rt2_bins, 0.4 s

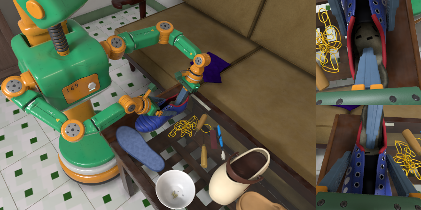R 277 285 493, 5 80 -60, 100 -7 0, 73. L 284 336 478, -5 -42 -90, -100 9 1, 0. Camera 755 -148 1273, -50 40 -77, 61 79 1

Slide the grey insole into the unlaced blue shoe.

0 128 128 128 128 128 128 52 128 128 124 128 128 128 255
